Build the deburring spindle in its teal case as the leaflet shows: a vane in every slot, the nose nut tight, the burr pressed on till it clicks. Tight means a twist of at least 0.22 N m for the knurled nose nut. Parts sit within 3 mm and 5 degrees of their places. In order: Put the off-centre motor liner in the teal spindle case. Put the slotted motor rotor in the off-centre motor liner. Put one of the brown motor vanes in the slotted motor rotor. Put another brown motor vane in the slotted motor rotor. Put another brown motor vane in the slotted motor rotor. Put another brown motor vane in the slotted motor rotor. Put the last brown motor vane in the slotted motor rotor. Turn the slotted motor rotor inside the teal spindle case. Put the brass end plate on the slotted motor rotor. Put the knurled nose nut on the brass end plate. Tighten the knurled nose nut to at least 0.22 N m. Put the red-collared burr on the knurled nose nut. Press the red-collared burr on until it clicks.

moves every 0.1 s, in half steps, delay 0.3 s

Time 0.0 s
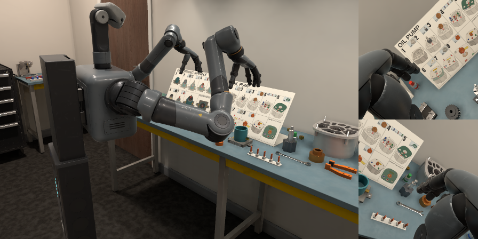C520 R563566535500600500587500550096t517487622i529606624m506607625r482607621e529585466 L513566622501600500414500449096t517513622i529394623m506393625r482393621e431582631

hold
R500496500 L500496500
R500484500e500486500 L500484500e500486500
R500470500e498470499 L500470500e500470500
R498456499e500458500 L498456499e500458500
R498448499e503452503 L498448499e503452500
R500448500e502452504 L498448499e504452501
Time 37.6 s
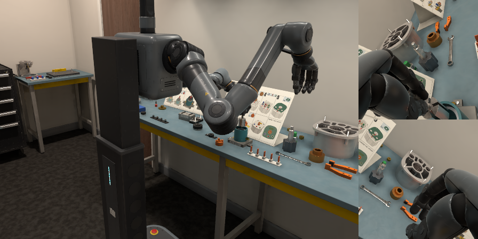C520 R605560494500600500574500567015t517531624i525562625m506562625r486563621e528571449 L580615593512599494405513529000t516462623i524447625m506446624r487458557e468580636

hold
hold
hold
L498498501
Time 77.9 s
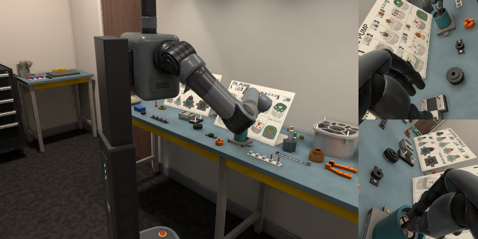C520 R579630587505595530458475587000t516539625i524553626m506544565r487542558e548582475 L502602667500600500405500532035t517479624i526428625m506428625r487459567e397556645

hold
hold
hold
hold
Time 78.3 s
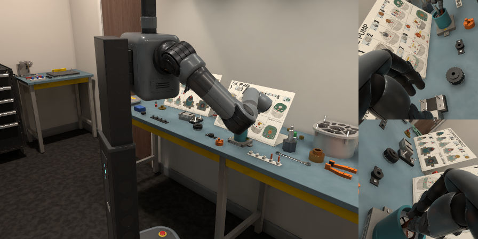C520 R579630587505595530458475587000t516539625i524553626m506544565r487542558e548582475 L502602667500600500405500532035t517479624i526428625m506428625r487459567e397556645

R501502498
R500496497
R500488497
R500482497
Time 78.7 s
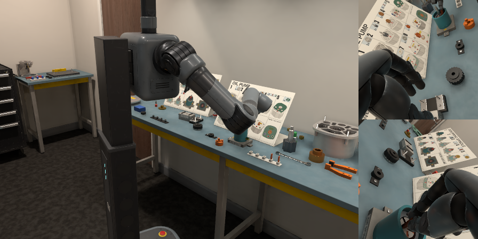C520 R579630587505595530458475587000t516539625i524553626m506544565r487542558e548582475 L502602667500600500405500532035t517479624i526428625m506428625r487459567e397556645

R500482497497500500500
R500488497
hold
hold
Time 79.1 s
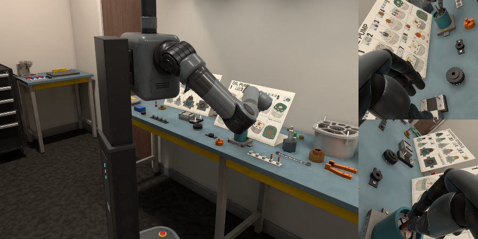C520 R579628586505595530458475587000t516539625i524553626m506544565r487542558e549581474 L502602667500600500405500532035t517479624i526428625m506428625r487459567e397556645

hold
R499502502
R500506503503500500500
R501508506
R501510506502498497500
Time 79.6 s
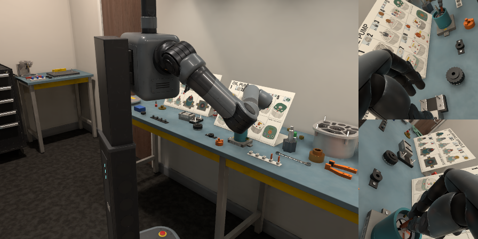C520 R579627586505596529458476587000t516539625i524553626m506544565r487542558e549580474 L502602667500600500405500532035t517479624i526428625m506428625r487459567e397556645

R502510504
R502510501
R500508500
R498506499
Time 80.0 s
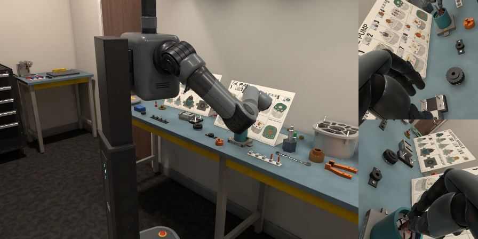C520 R579629587506595530456475586000t516539625i524553626m506544565r487542558e549581475 L502602667500600500405500532035t517479624i526428625m506428625r487459567e397556645

R498506499
R498506499
R502508501
R500502500
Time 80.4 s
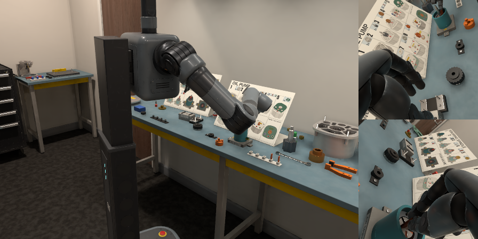C520 R579630587506595531456475586000t516539625i524553626m506544565r487542558e548582475 L502602667500600500405500532035t517479624i526428625m506428625r487459567e397556645

hold
hold
hold
hold
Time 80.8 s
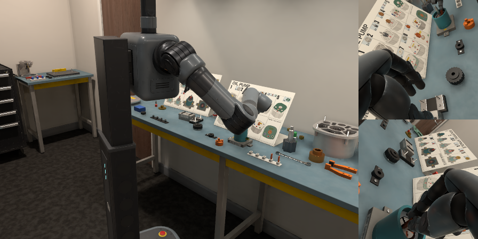C520 R579630587506595531456475586000t516539625i524553626m506544565r487542558e548582475 L502602667500600500405500532035t517479624i526428625m506428625r487459567e397556645

hold
R500496497
R500488497
R500482497
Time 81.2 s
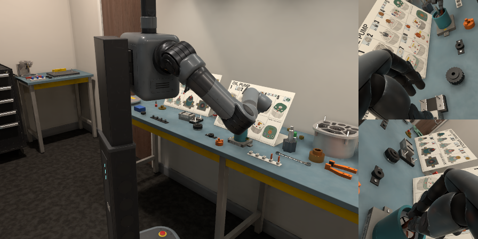C520 R579630587506595530456475586000t516539625i524553626m506544565r487542558e548582475 L502602667500600500405500532035t517479624i526428625m506428625r487459567e397556645

R500482497
R500488497
R498496499
hold
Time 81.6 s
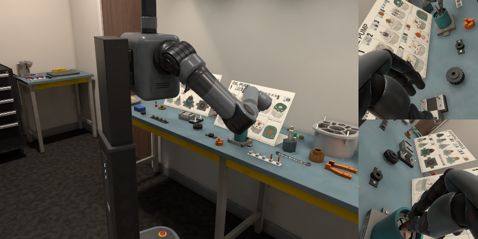C520 R579628586506595530456475587000t517539625i524553626m506544565r487542558e548581474 L502602667500600500405500532035t517479624i526428625m506428625r487459567e397556645

hold
hold
R502504501
R502508504498498499500
R502510504
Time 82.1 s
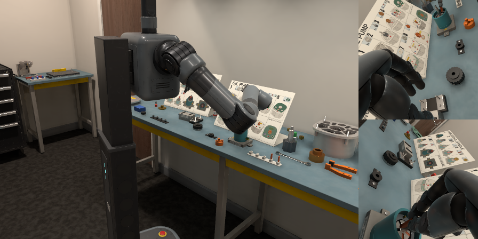C520 R579627586506595530456475586000t517539625i524553626m506544565r487542558e549581474 L502602667500600500405500532035t517479624i526428625m506428625r487459567e397556645

R502510504501498498500
R502510504501498498500
R502508501
R501506498
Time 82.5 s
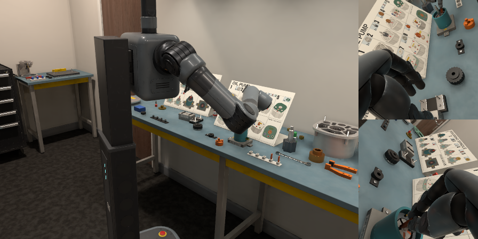C520 R579629587506595530455476586000t517539625i524553626m506544565r487542558e549581475 L502602667500600500405500532035t517479624i526428625m506428625r487459567e397556645

R500506497
R498506499
R500508500
R502500501
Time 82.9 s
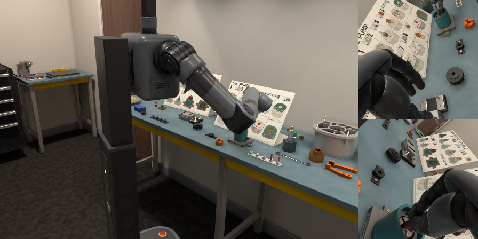C520 R580630587506595530455476586000t517539625i524553626m506544565r487542558e549581476 L502602667500600500405500532035t517479624i526428625m506428625r487459567e397556645

hold
hold
hold
hold
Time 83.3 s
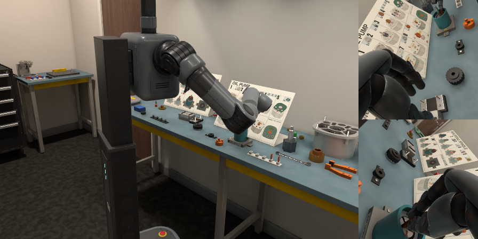C520 R580630587506595530455476586000t517539625i524553626m506544565r487542558e549582475 L502602667500600500405500532035t517479624i526428625m506428625r487459567e397556645

hold
R498494499
R498486496
R498482496
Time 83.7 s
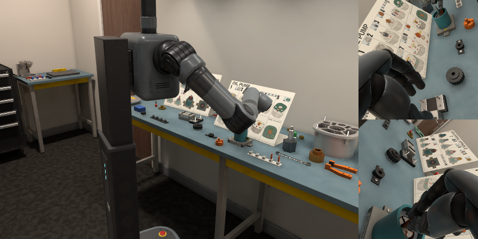C520 R580630587506595530455476586000t517539625i524553626m506544565r487542558e549581475 L502602667500600500405500532035t517479624i526428625m506428625r487459567e397556645

R498484496t503511496i499492497
R500490497
hold
hold
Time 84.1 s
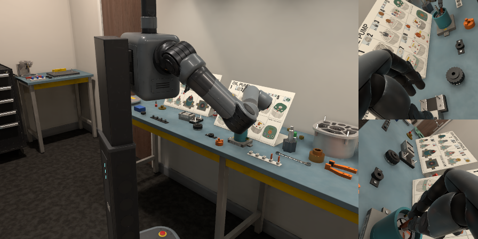C520 R579628586506595530455476586000t517539625i524553626m506544565r487542558e549581474 L502602667500600500405500532035t517479624i526428625m506428625r487459567e397556645

hold
R499502502500498503500
R500506503501498506500
R503510502500496507500
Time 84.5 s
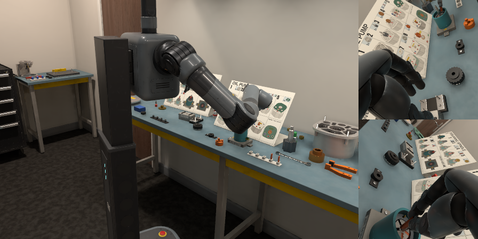C520 R579627586506595530455476586000t516541624i524554626m506544565r487542558e549580474 L502602667500600500405500532035t517479624i526428625m506428625r487459567e397556645

R505512503500496507500
R502510504
R499508502
R498506499
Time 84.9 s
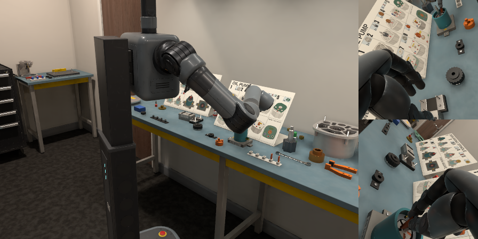C520 R579628586502595531454474585000t516541624i524554626m506544565r487542558e549581476 L502602667500600500405500532035t517479624i526428625m506428625r487459567e397556645

R498506496
R500506497
R500506500
R502506504
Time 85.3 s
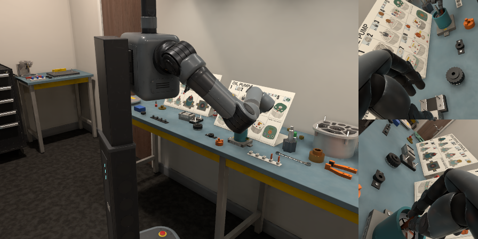C520 R579630587501595531454473584000t516541624i524554626m506544565r487542558e549581477 L502602667500600500405500532035t517479624i526428625m506428625r487459567e397556645

R504506508t504509497i499490496
R504506508
R504506505
R502504504
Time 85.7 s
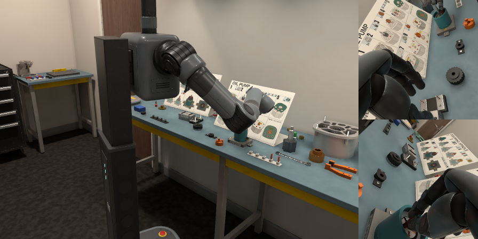C520 R580631587501595531454473584000t516541624i524554626m506544565r487542558e549582477 L502602667500600500405500532035t517479624i526428625m506428625r487459567e397556645

R500502503
hold
hold
hold
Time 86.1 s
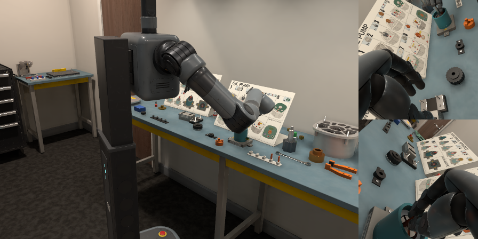C520 R580633588501595531454473584000t517540624i524554626m506544565r487542558e549582479 L502602667500600500405500532035t517479624i526428625m506428625r487459567e397556645

Rt502505499i500495499
R500500500500498500500t500501500i500499500
Rt500499500i500501500
Rt500498500
Rt500498499i500503499
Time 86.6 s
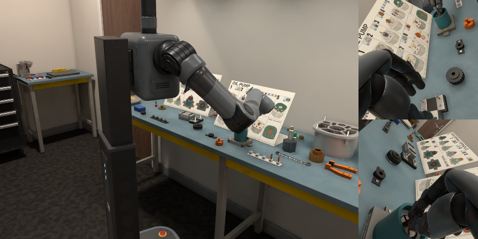C520 R580633588501595531454473584000t517540624i524554626m506544565r487542558e549582479 L502602667500600500405500532035t517479624i526428625m506428625r487459567e397556645

Rt501498499i501506500
Rt501493499i501513499m500499504r500499503
Rt501494500i501508499m500500506r500499505
Ri500503499m500500506r500499506
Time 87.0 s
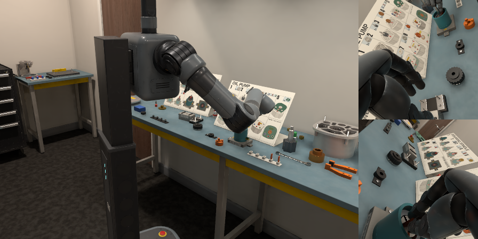C520 R580633588500595531453473584000t516537624i524554626m506544565r487542558e550582479 L502602667500600500405500532035t517479624i526428625m506428625r487459567e397556645

Ri500498500m500500506r500499505
hold
R501496498r500500502
R501484498t500497500m500501503
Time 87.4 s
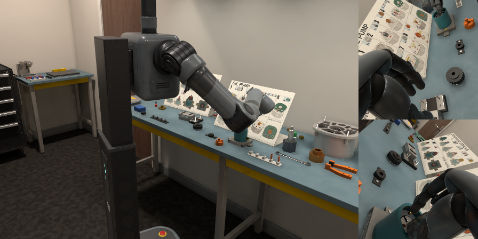C520 R580633588500595531453473584004t517533623i525563625m506544570r487541563e550582479 L502602667500600500405500532035t517479624i526428625m506428625r487459567e397556645

R501466498m500501502
R503450492499500502500t500499500m500500501
R511446474499502502500t500501500
R528462442494504501500
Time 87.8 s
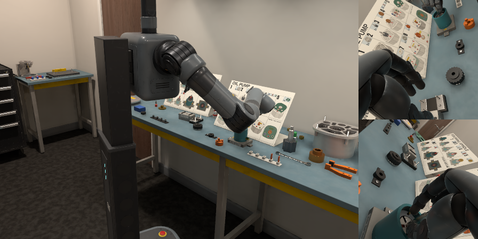C520 R580631588500595531453473584005t517531623i525562625m506544574r487540566e550582479 L502602667500600500405500532035t517479624i526428625m506428625r487459567e397556645

R543482413491508503500
R556492395488512504500
R559500387485514504500e494464445
R560506386484514506500e497462452
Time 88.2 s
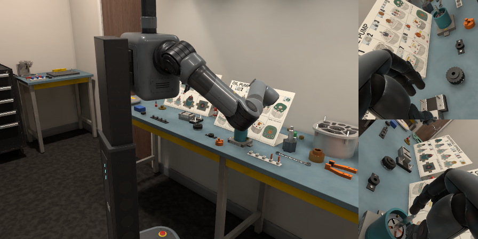C520 R583621582500596529455475585005t517531623i525562625m506544575r487540567e551578473 L502602667500600500405500532035t517479624i526428625m506428625r487459567e397556645

R557514391484514506500
R551530402484512506500
R544546416487510505500
R531562441491508503500
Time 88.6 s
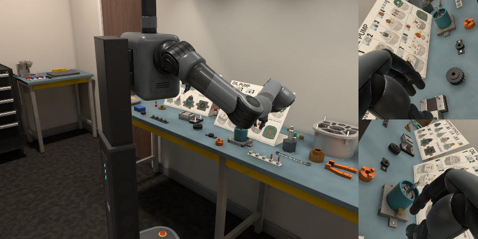C520 R596621558500598519464482592005t517531623i525562625m506544575r487540567e550570462 L502602667500600500405500533035t517479624i526428625m506428625r487459567e397555645

R520568465493506503500
R509558484
R503536495
R500516500498500499500
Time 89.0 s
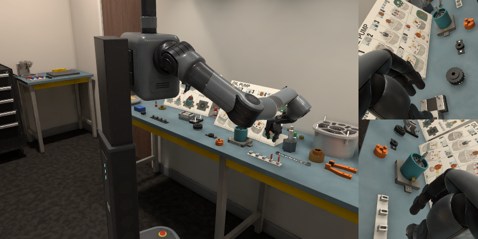C520 R605630540498599510472490595005t517531623i525561625m506544575r487540567e549569458 L502602667500600500405500532035t517479624i526428625m506428625r487459567e397556645

hold
hold
R500514500
R498530499
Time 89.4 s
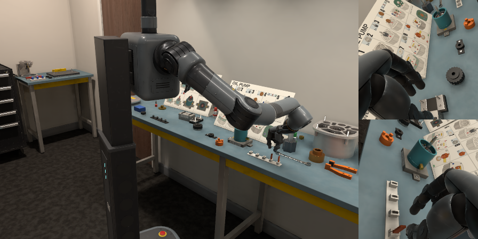C520 R606639538497600508473491596005t517531623i525561625m506544575r487540567e548572461 L502602667500600500405500532035t517479624i526428625m506428625r487459567e397556645

R498536499
R500532500498502499500
R500518500
hold
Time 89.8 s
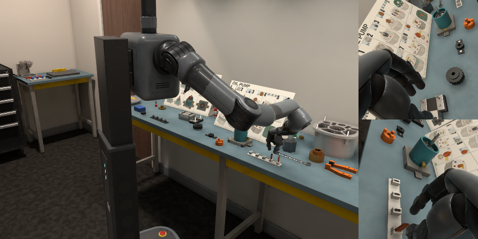C520 R606642537497600508473491596005t517531623i525561625m506544575r487540567e548573462 L502602667500600500405500532035t517479624i526428625m506428625r487459567e397556645

R500500500
R500500500t500502500i500497500
Rt500504500i500495500
Rt500504500
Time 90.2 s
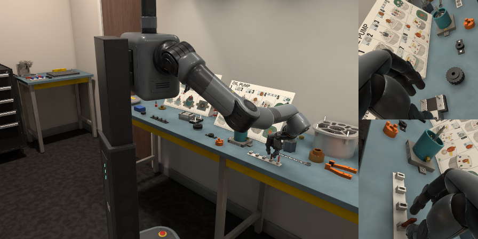C520 R606646537498600507474492596005t517531623i525561625m506544575r487540567e548575463 L502602667500600500405500532035t517479624i526428625m506428625r487459567e397556645

Rt500504500i500495500
Rt500504500i500495500
Rt500504500i500495500
Rt500504500i500495500
Rt500501500i500497499m500500499
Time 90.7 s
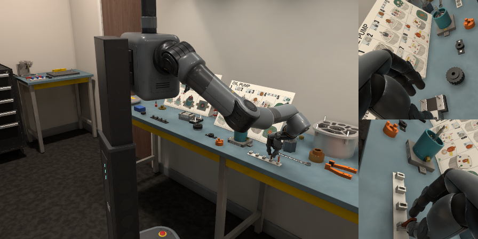C520 R606646537498600507474492596000t517535623i524556625m506544575r487540567e548575463 L502602667500600500405500532035t517479624i526428625m506428625r487459567e397556645

Rt501505498i500493497m500500497r500500498
Rt501506498i500494497r500500497
R500498500t501512497i499493498m500500497
R500486500t502511497m500500497r500500497
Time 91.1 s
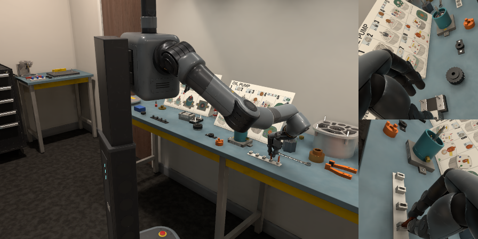C520 R606646537498600507474492596000t517537624i524553626m506544575r487540567e548575463 L502602667500600500405500532035t517479624i526428625m506428625r487459567e397556645

R500472500m500500497r500500497
R500466500
R500466500m500500497r500500497
R500480500
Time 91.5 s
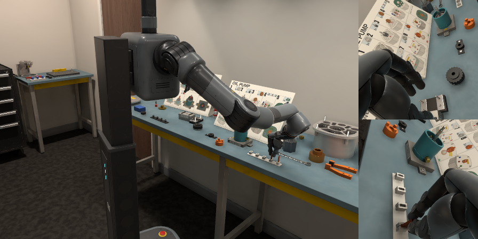C520 R606645537498600507474492596000t515538624i524551625m506544571r487540563e548574463 L502602667500600500405500532035t517479624i526428625m506428625r487459567e397556645

R500494500
Rt503508498i499491497m500500497r500501499
hold
R500498500
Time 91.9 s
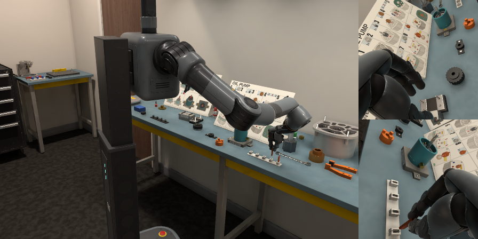C520 R606639537498600507474492596000t516538623i524552625m506544568r487541560e548572461 L502602667500600500405500532035t517479624i526428625m506428625r487459567e397556645

R499486502500498500500
R498472503500494500500e508484496
R496452512499490502500e517478500
R493436527498484503500
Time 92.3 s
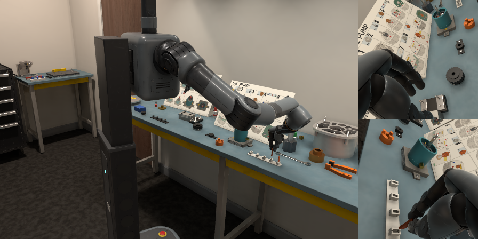C520 R606639537498600507474492596000t516537624i524551625m506544565r487541559e548572461 L502602667500600500405500532035t517479624i526428625m506428625r487459567e397556645

R486434549497478505500
R480442571495472504500
R474456594494468505500
R471470609491462506500
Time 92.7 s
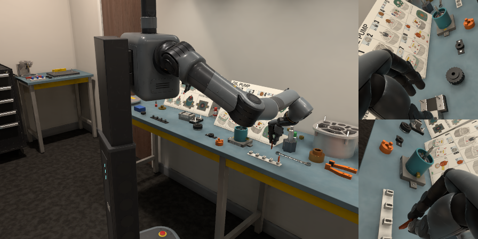C520 R605629540496600507467492594000t516537624i524551625m506544565r487541559e551568461 L502602667500600500405500532035t517479624i526428625m506428625r487459567e397556645

R469482615491458506500
R468490616489458505500
R467496618491460503500
R465500617492462501500
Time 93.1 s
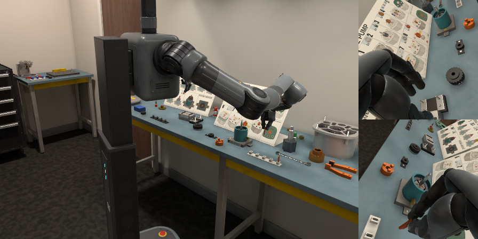C520 R600619559491600500446495584000t516537624i524551625m506544565r487541559e560567477 L502602667500600500405500532035t517479624i526428625m506428625r487459567e397556645

R463504613492464501500
R462508603493470500500
R458520571496478499500
R459534535497486500500
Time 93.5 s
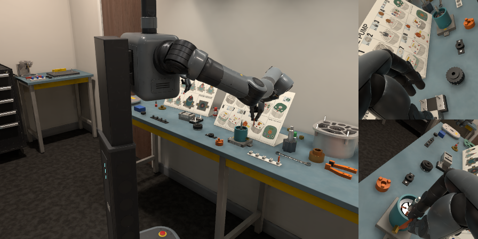C520 R592619584489599490423498564000t516537624i524551625m506544565r487541559e564564508 L502602667500600500405500532035t517479624i526428625m506428625r487459567e397556645

R469534505498494499500
R480526493t504510497i499493497m500501500r500501499e501514481
R490514493
hold
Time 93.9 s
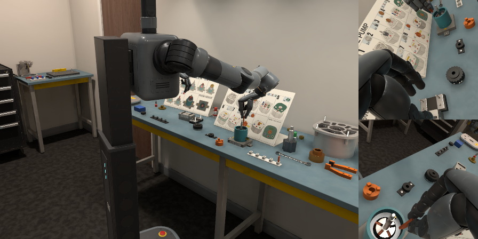C520 R583623600490598484413499549000t516537624i524551625m506544565r487541559e558560530 L502602667500600500405500532035t517479624i526428625m506428625r487459567e397556645

hold
hold
R500500497
R498504496
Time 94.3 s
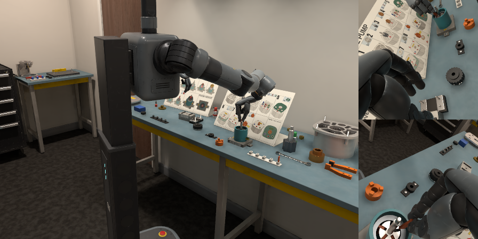C520 R581626599491598484413500549000t516537624i524550625m506545565r487542558e558562528 L502602666500600500405500533035t517479624i526428625m506428625r487459567e397556645

R498510496500498497500
R497512498499498494500
R496510499
R497510498500500497500
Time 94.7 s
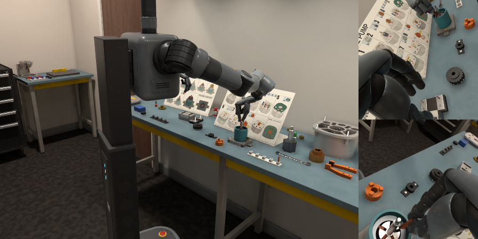C520 R580627599491598484413500549000t516537624i524550625m506545565r487542558e559562527 L502602667500600500405500532035t517479624i526428625m506428625r487459567e397556645

R500510497
R501508498
R502506501
R500504503
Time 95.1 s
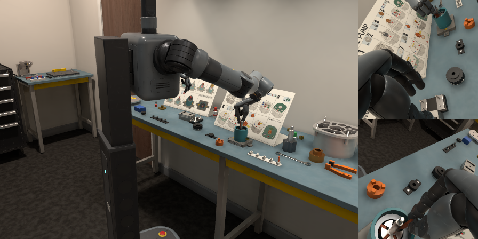C520 R580629598494598483412503548000t516537624i524550625m506545565r487542558e558563526 L502602667500600500405500532035t517479624i526428625m506428625r487459567e397556645

R499504502
R498506499
R499506494
R501506491
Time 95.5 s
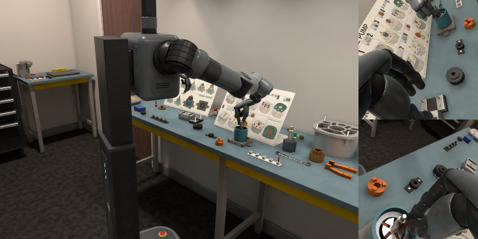C520 R580631598494598483412503548000t516537624i524550625m506545565r487542558e558564527 L502602667500600500405500532035t517479624i526428625m506428625r487459567e397556645

R501506491
R500506493
R501508496
R501510498
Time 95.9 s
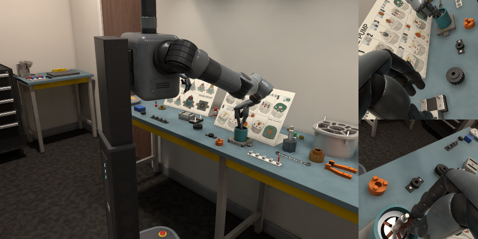C520 R580632597494598483412503548000t516537624i524550625m506545565r487542558e558564527 L502602667500600500405500532035t517479624i526428625m506428625r487459567e397556645

R501510498
R501510498
hold
hold
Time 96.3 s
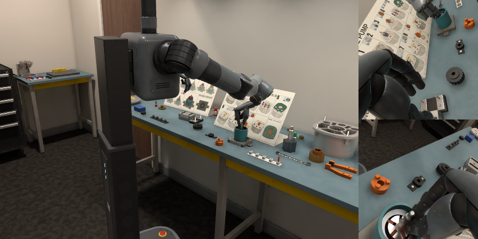C520 R580634596494598483412503548000t516537624i524550625m506545565r487542558e558565526 L502602667500600500405500532035t517479624i526428625m506428625r487459567e397556645

hold
R500500500498498499500t502505499i500497500
Rt500499500i500501500
hold
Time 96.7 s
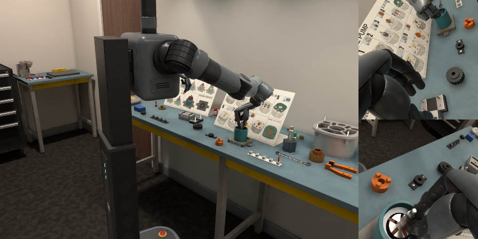C520 R580635596494598483412503548000t516537624i524550625m506545565r487542558e557565527 L502602667500600500405500532035t517479624i526428625m506428625r487459567e397556645

Rt500498500i500501500
Rt500498500
Rt500497500i500502501
Rt501493499i501510500m500499504r500499503
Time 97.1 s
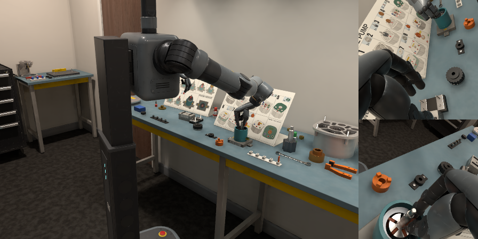C520 R580635596495598482412504547000t516536624i524552625m506545565r487542558e557565527 L502602667500600500405500532035t517479624i526428625m506428625r487459567e397556645

Rt501495500i501508500m500500506r500499505
Rt501498500i501508499m500500506r500499505
Rt500502500i501507500m500500506r500499505
Ri501507500r500499504
